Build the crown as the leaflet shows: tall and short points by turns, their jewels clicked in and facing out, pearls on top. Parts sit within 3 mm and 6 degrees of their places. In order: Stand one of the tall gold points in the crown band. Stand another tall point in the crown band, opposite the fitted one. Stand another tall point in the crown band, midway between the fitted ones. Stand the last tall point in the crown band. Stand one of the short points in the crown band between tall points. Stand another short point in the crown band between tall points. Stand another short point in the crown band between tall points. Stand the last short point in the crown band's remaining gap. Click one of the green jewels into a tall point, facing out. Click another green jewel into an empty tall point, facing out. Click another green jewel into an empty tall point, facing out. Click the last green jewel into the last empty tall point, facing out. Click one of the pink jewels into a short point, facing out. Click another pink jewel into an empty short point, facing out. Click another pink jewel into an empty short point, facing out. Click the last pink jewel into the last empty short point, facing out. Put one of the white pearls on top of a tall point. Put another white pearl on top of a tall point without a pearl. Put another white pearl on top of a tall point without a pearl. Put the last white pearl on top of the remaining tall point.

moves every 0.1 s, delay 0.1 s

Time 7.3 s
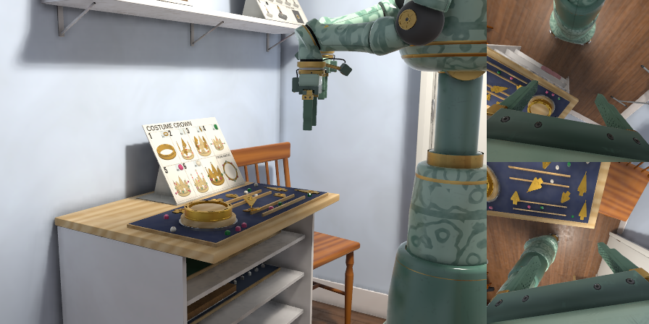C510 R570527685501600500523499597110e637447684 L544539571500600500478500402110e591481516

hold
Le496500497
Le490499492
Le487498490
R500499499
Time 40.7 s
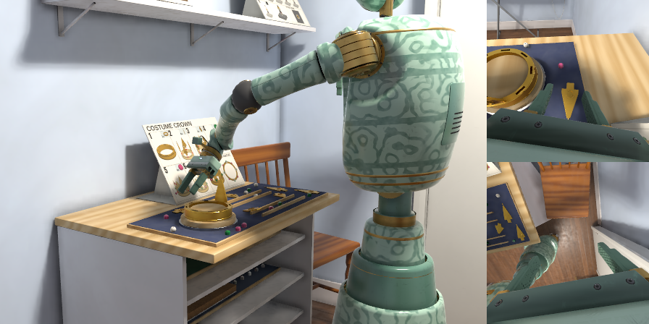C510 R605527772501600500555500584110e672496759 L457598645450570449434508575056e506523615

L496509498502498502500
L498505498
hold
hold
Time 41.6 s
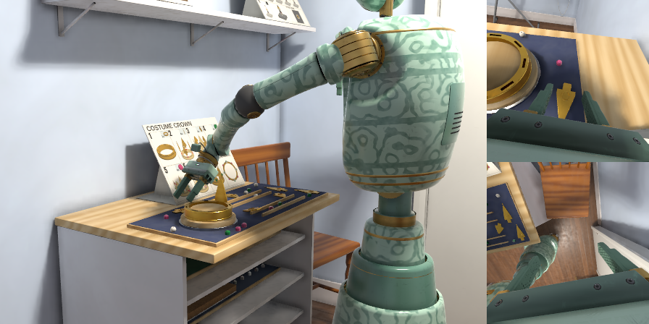C510 R605527772501600500555500584110e672496759 L454603644450571450430500571056e508526616

L497512496500500501500
L497514496
L496513496
L497511497
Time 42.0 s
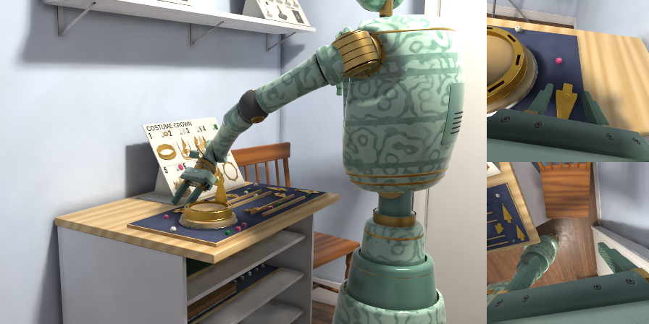C510 R605527772501600500555500584110e672496759 L453608643449570450429500571056e511529618

L498507498
L499504499
hold
hold
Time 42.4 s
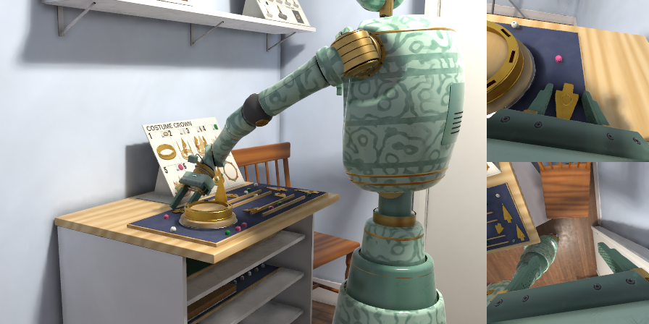C510 R605527772501600500555500584110e672496759 L452611642449570450430500571056e513532620

hold
L500501499501500500460
L500501499501500500460
L499501500501500500460
L500501500500500500490
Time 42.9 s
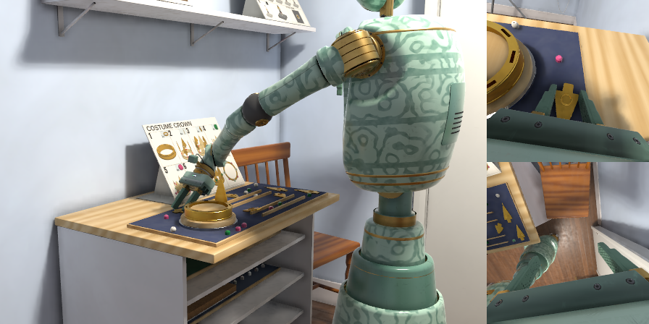C510 R605527772501600500555500584110e672496759 L452611642449570450430500571043e513532620

L500501500500500500490
L500501500500500500490
hold
hold
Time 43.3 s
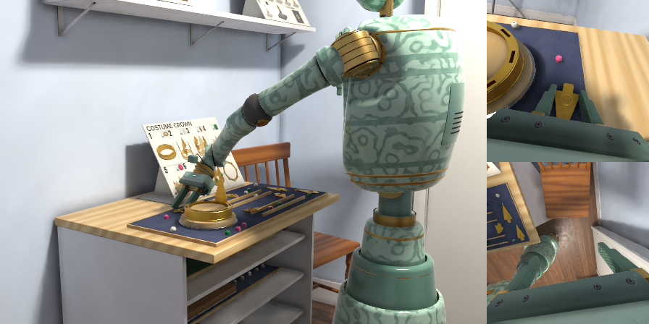C510 R605527772501600500555500584110e672496759 L452611642449570450430500571043e514532620

L500501499501500500500
hold
hold
L500492499
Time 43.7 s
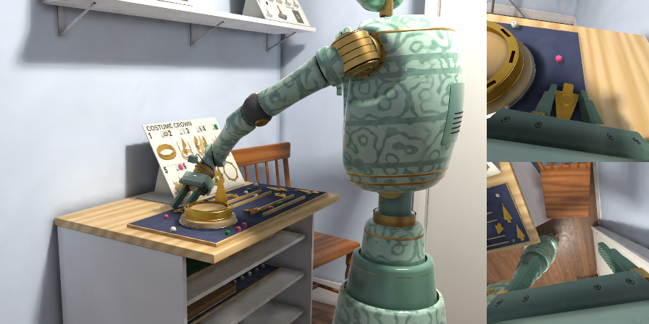C510 R605527772501600500555500584110e672496759 L452611642449570450430500571043e513532620

L501483498502500499500e482482483
L502475490507499495500
L505472481513498490500
L508474475518498486500
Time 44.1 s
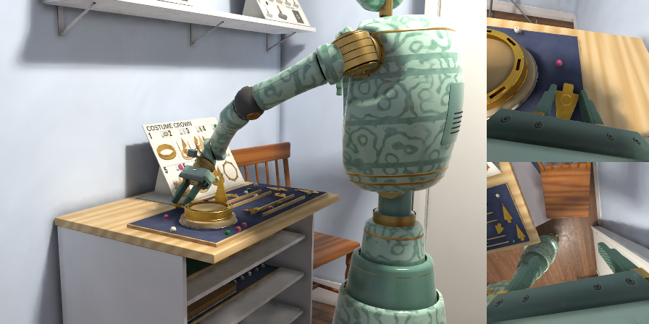C510 R605527772501600500555500584110e672496759 L452605640451574454430498571043e506525611

L510478472521497484500
L510482472522497483500
L509485472522497482500
L509488473523497482500
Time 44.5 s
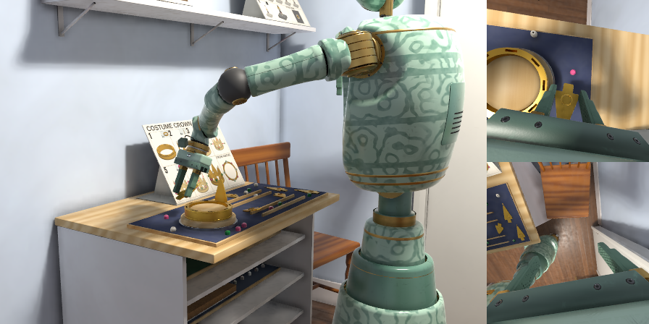C510 R605527772501600500555500584110e672496759 L456595629471593478426493567043e498513581

L508489474523498482500
L508490474523498482500
L509491474522497481500
L509492473522497481500
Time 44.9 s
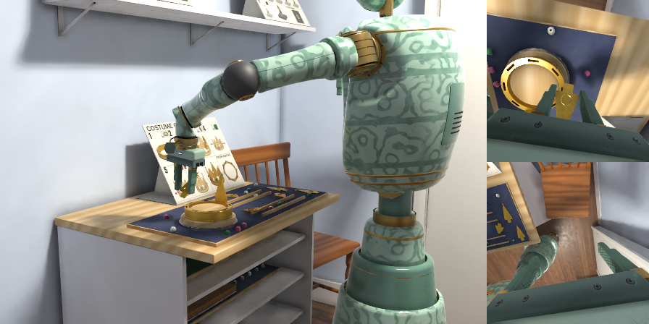C510 R605527772501600500555500584110e672496759 L461590616501599514421492561043e504510555

L508492473522497481500
L508493474520498483500
L508494475518498484500
L507496478516498486500
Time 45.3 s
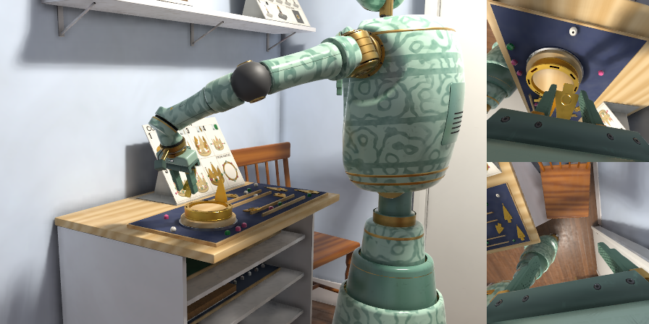C510 R605527772501600500555500584110e672496759 L464587605525587543418496556043e508512547

L507499483514499488500
L506507490509500491500
L505514496505500494500
L505514500503500497500e502514507
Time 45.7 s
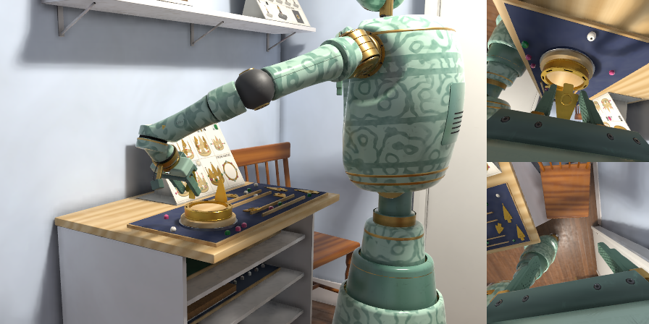C510 R605527772501600500555500584110e672496759 L467589599538572558416500555043e508518550

L503510501e503511503
L501505500
hold
hold
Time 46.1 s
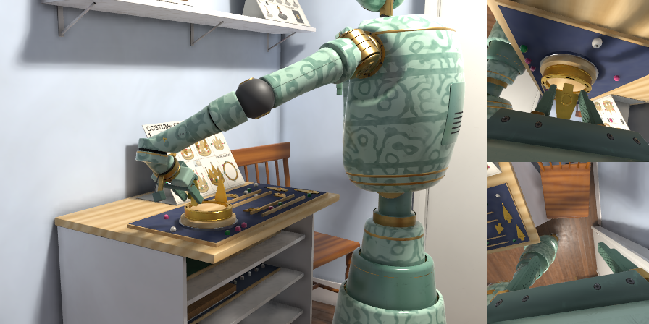C510 R605527772501600500555499584110e672496759 L468593599539571559416500555043e509521551

hold
hold
L501502500
L501505501
L501506501499500501500
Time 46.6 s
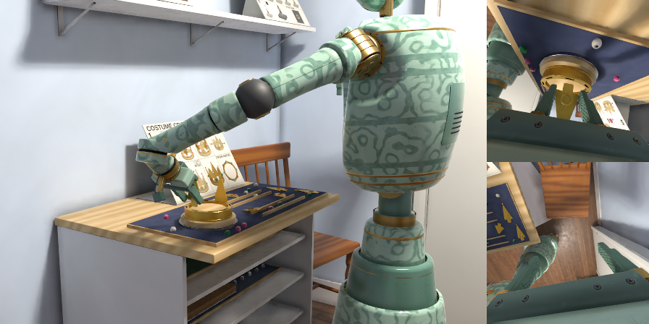C510 R605527772501600500555500584110e672496759 L468593599539571559416500555043e509521551

L500506500e503507501
L500506499
L501505500
L500504500
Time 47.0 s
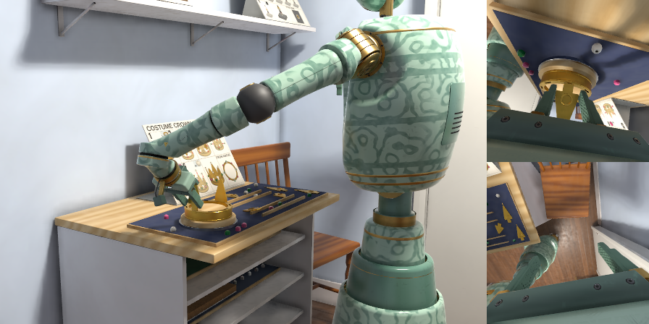C510 R605527772501600500555500584110e672496759 L468596599538572559416500555043e510523552

L500505500e501507503
L500506500e502508503
Le502505501
L501500500
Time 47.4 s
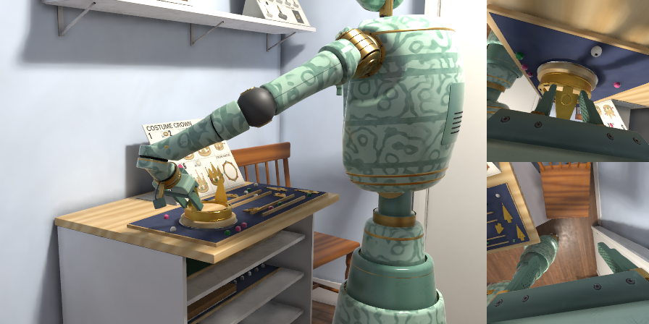C510 R605527772501600500555500584110e672496759 L468598599538572558416500555043e510526553

hold
hold
hold
L500503500
L501506500
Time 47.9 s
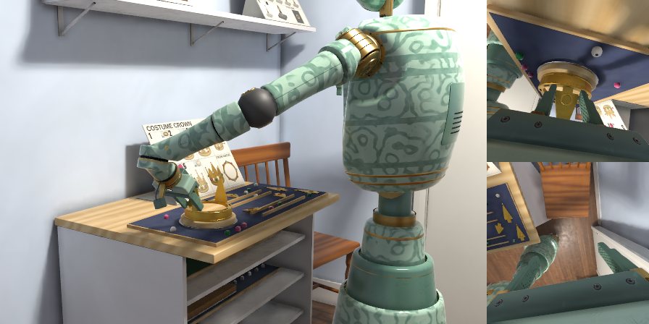C510 R605527772501600500555500584110e672496759 L468598599538572558416500555043e511526553

L501506500
L500505499
L500504499e502507504
L500502500500500500510e502507503
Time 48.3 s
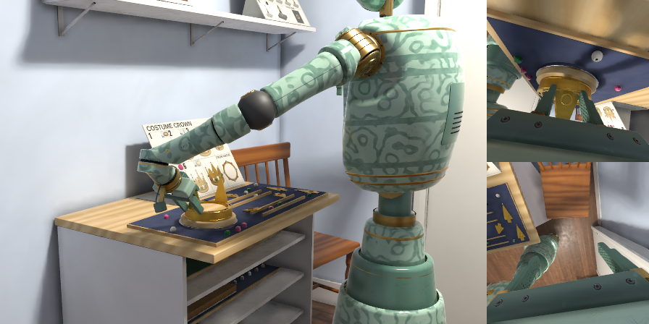C510 R605527772501600500555500584110e672496759 L468600599538572558416500555043e510528555

hold
hold
hold
L500498499
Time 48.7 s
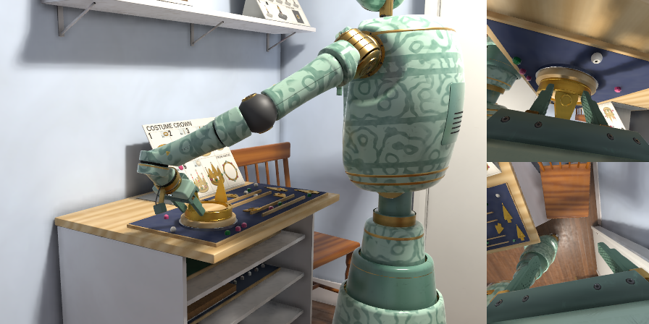C510 R605527772501600500555499584110e672496759 L468601599538571559416500555053e511529555

L498494495
L496487492500499499500e501498496
L498474494497497496500
L502462500493495493503
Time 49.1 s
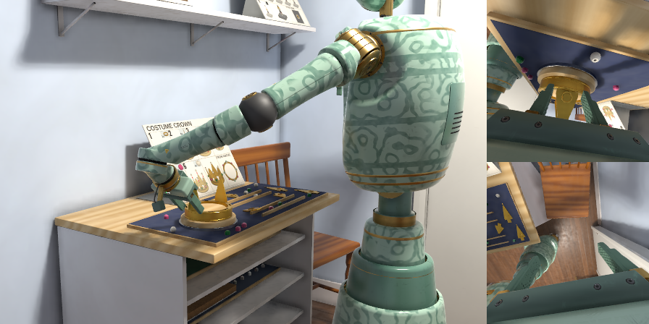C510 R605527772501600500555500584110e672496759 L467597597538571559416501554053e511527552

L510456511490493490500
L519457521488490487500
L523462527485488484500
L525469530482486482500
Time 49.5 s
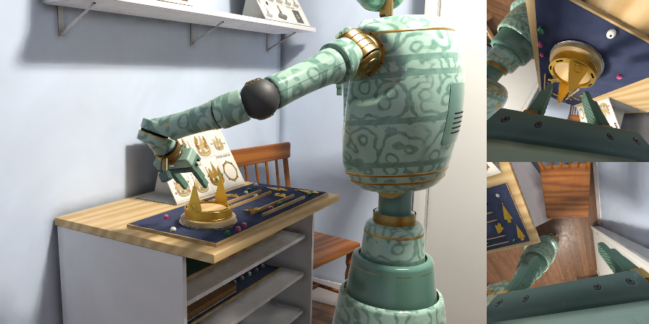C510 R605527772501600500555499584110e672496759 L471581602542574553412519543056e512519545

L526478532480485482500
L528486533479484482500
L529490534478484483500
L528492534478484484500
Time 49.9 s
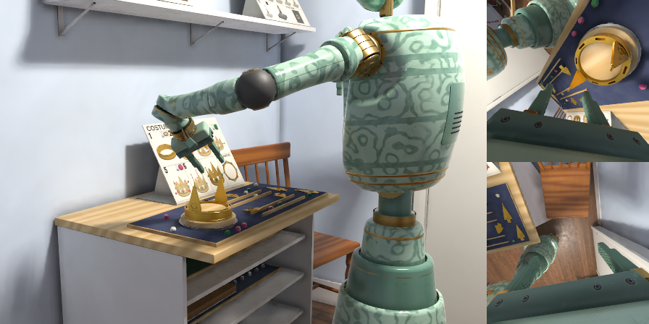C510 R605527772501600500555499584110e672496759 L482571615550576541414551511056e509515547

L526491533479485486500
L524490530482488488500
L519492522487491491500
L512494513491494495500
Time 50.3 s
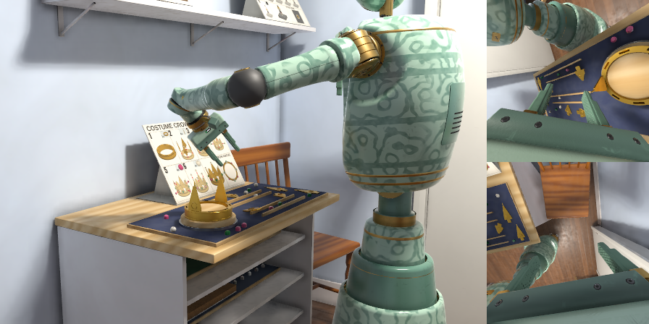C510 R605527772501600500555499584110e672496759 L494567629558576529428565475056e504514556

L506497506496497498500
hold
hold
hold
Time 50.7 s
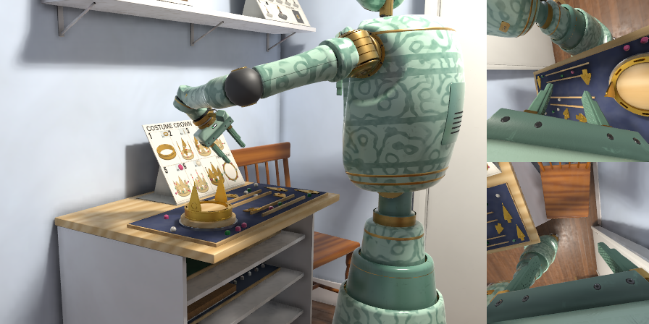C510 R605527772501600500555500584110e672496759 L497566633560575526433566466056e503514559

B500500497
B500500487
L500499500 B501500473
B501500459
B501500447
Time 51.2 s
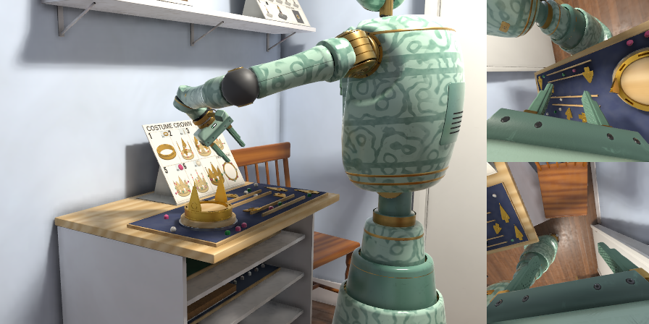C510 R611527772501600500558499581110e677496757 L497566638561575524432566469056e500514564

B501500438
B501501432
B501501428
B502500428
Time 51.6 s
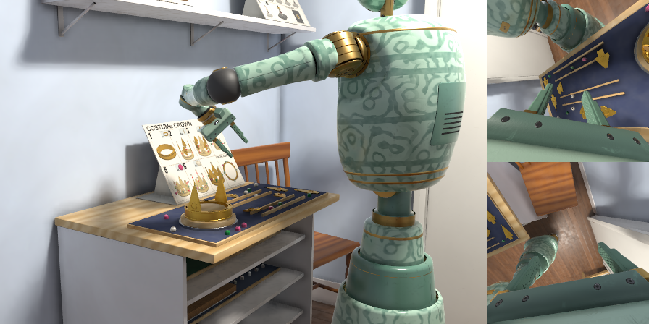C510 R641527771501600500574500567110e705496739 L501566663565575510426566484056e487514594

B502500431
B501500436
B501500445
B501501456
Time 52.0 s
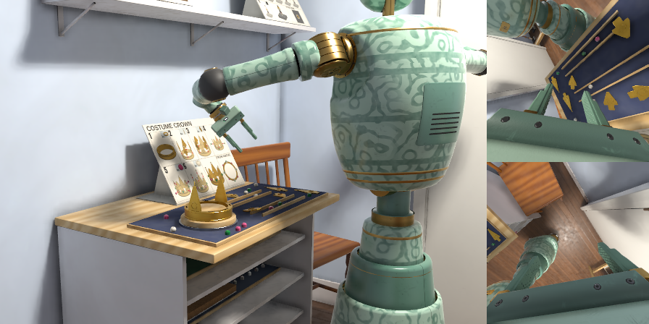C510 R665527765501600500585500553110e721496725 L509566685566575498425566497056e483514615

B500501469
B500500483
hold
hold
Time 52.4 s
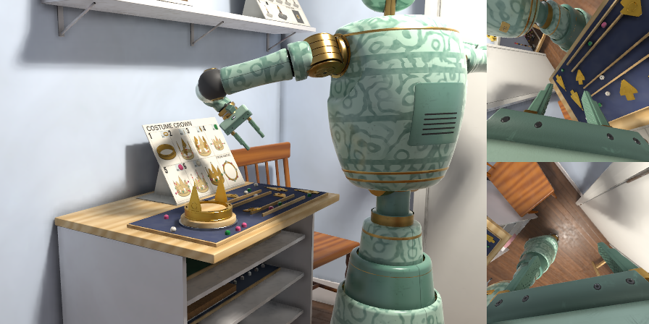C510 R678527759501600500590500544110e729496714 L514566695565575491425566505056e481514628

hold
hold
hold
hold
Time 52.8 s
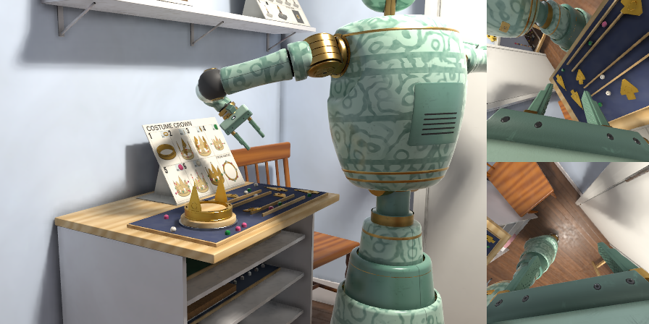C510 R678527759501600500590500544110e729496714 L514566695565575492425566505056e481514628

L506503502496498500500
L514507504492495500500
L524513508486492501500
L533518511480489502500
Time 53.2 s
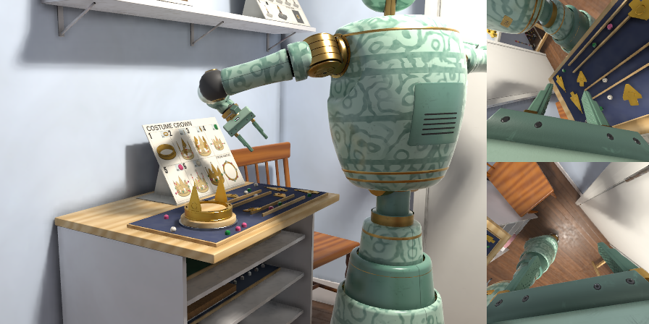C510 R678527759501600500590499544110e729496714 L520569697566574487425565491056e483516633

L538521513476486503500
L539523514474485505500
L539525514474485506500
L539526514473485506500
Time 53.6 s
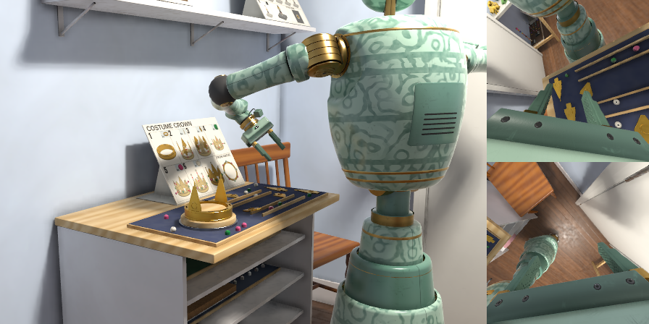C510 R678527759501600500590499544110e729496714 L535578702565571475426552457056e488519645

L539527514474485507500
L539527514475486508500
L537528513478488508500e540520532
L534527511481490507500e543527525
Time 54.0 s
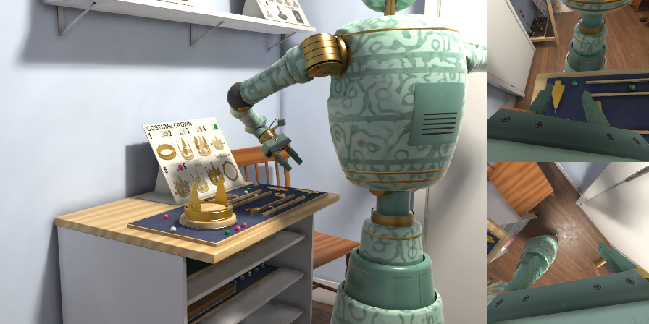C510 R678527759501600500590499544110e729495714 L554592709565565460436517425056e506527666

L528525507486492505500e539526516
L521523503490495504500e532522509
L513517500e521515504
L507512498499499501500e510510499
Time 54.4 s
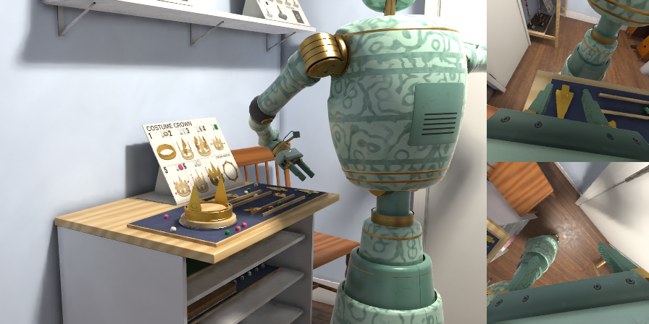C510 R678527759501600500590499544110e729496714 L563601711565561454442500418056e519535671

L502506498
hold
hold
L500503499
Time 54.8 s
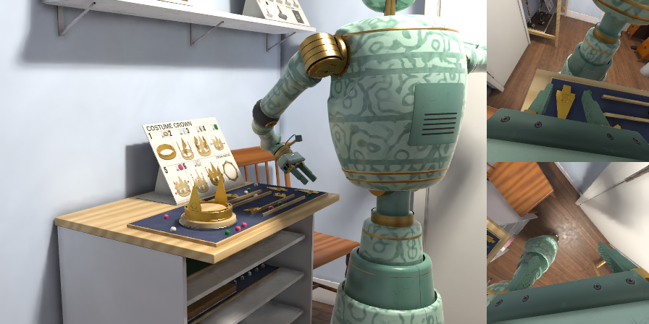C510 R678527759501600500590500544110e729496714 L564603711564562455443500418056e521538671

L502507497
L504511496
L505515495
L505515495
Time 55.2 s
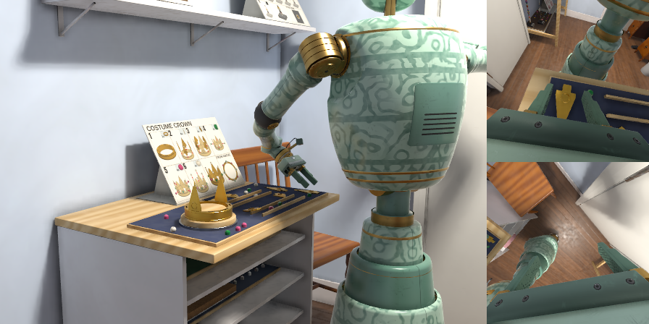C510 R678527759501600500590500544110e729496714 L565607710565562455443500418056e523539671

L505513496
L504510497
L502506498
L501505498
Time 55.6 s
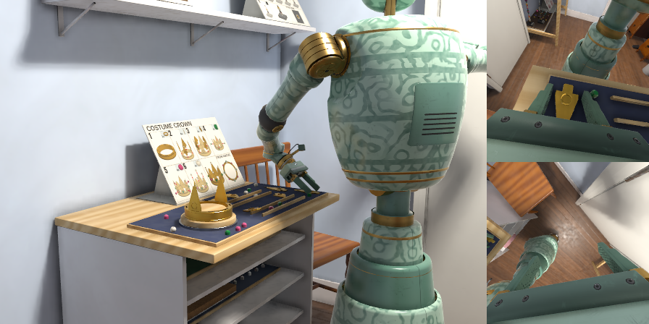C510 R678527759501600500590500544110e729496714 L567611709565561455443500418056e527541671

L500505498500500501460
L499505498500500501460
L499505498500500501460
L499505498500500501490
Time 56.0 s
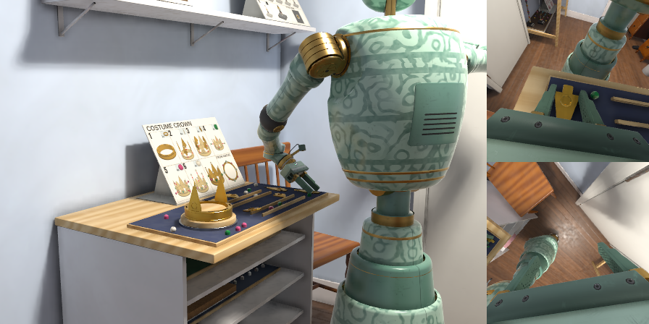C510 R678527759501600500590500544110e729496714 L568611709565561455443500418043e527542671

L499505498500501501490
L499505498500501501490
hold
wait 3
L498496498
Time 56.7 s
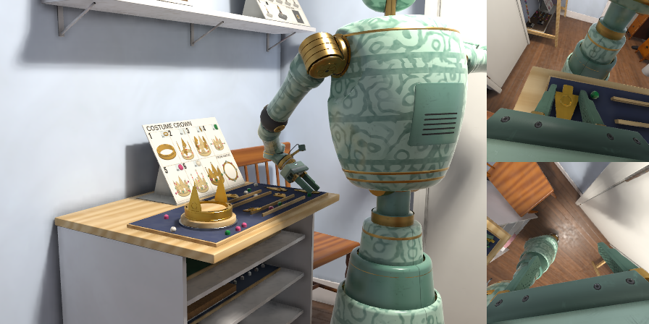C510 R678527759501600500590500544110e729496714 L568611709565561454442500418043e528542671

L495487495502502500500
L486478488508506496500
L475475479513511492500
L466477472517516489500
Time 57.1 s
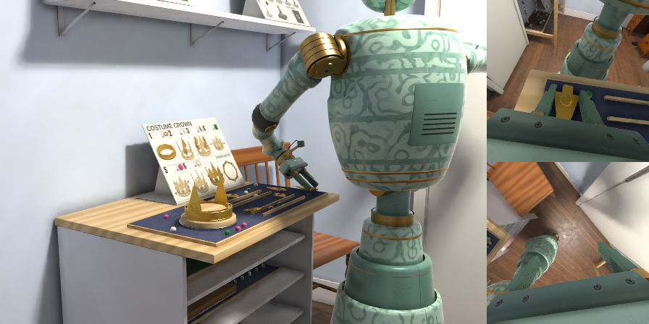C510 R678527759501600500590500544110e729496714 L565606706564563455439506421043e518540666

L461481469519519488500
L460485468520520488500
L461487468521521487500
L461487468521522487500
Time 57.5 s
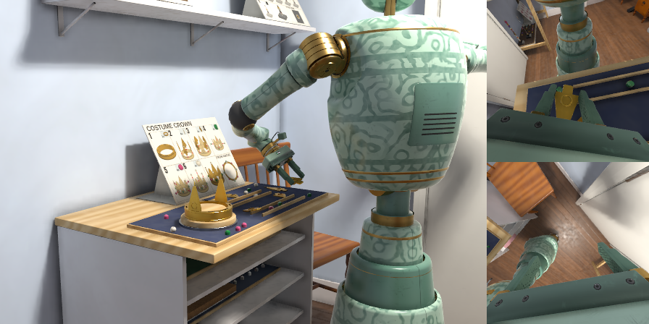C510 R678527759501600500590500544110e729496714 L549598693562565457424536445043e501538650

L461488468521522488500
L461490469522523488500
L461491469522524487500
L461491469522524487500
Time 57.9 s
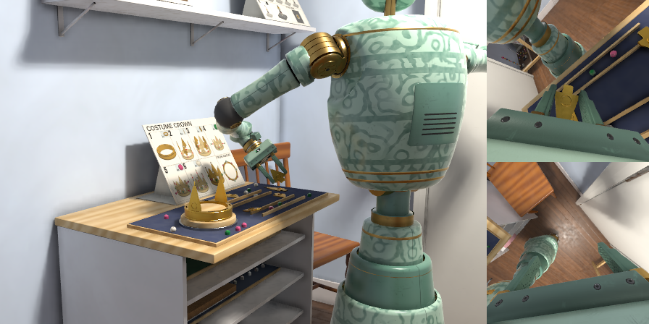C510 R678527759501600500590500544110e729496714 L532593680560568459422562488043e491534634

L462492469522524488500
L463493470522524488500
L463494470521524488500
L463494470521525489500
